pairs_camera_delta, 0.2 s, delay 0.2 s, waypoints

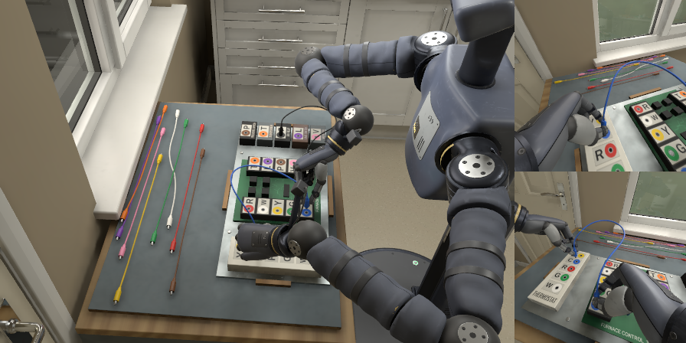R 122 66 1177, -5 97 23, -100 -6 6, 0, tips 15 38 124, 15 59 127, 6 45 62, -10 43 56, -22 41 51. L -2 147 1094, 5 21 98, 100 6 -6, 0, tips 15 -38 124, 15 -60 127, 7 -45 63, -10 -43 56, -22 -42 51. Base. Camera 977, 1 -70 -71

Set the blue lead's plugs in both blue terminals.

R: position x=+1 y=+2 z=+3 rotation rx=+0.0 ry=-0.9 rz=+0.9 thumb thumb_x=+1 thumb_y=+12 thumb_z=-4 index index_x=+2 index_y=-15 index_z=-4 middle middle_x=+0 middle_y=+0 middle_z=+1 ring ring_x=+0 ring_y=+0 ring_z=+0 little little_x=+1 little_y=-1 little_z=+0 | L: position x=+1 y=+3 z=+3 thumb thumb_x=+1 thumb_y=-12 thumb_z=-4 index index_x=+2 index_y=+14 index_z=-4 middle middle_x=+0 middle_y=+0 middle_z=+0 ring ring_x=+0 ring_y=+0 ring_z=+0 little little_x=+0 little_y=+0 little_z=+1 | base forward=+0 left=+0 turn_left=+0.0
